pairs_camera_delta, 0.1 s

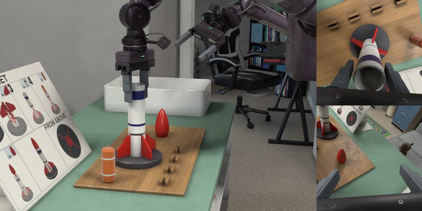R 110 -192 1615, -73 61 -31, -64 -47 60, 110. L -59 -27 1235, 1 97 24, -58 20 -79, 56. Camera 459, 0 -97 -24

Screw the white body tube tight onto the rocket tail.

R: position x=+0 y=+0 z=+0 | L: position x=+0 y=+0 z=-1 rotation rx=-0.1 ry=-20.8 rz=-5.1 grip=-13
